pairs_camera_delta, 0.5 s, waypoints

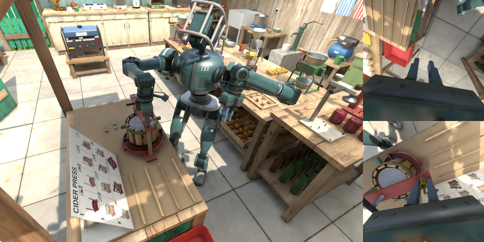R -159 2 872, -5 77 63, 27 62 -73, 18. L 206 -12 858, -15 89 43, 79 -15 59, 24. Base. Camera 846, 5 -77 -64

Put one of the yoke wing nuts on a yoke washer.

R: position x=+1 y=+2 z=+2 rotation rx=-1.6 ry=+22.1 rz=+18.6 grip=-18 | base forward=+0 left=+0 turn_left=+0.0
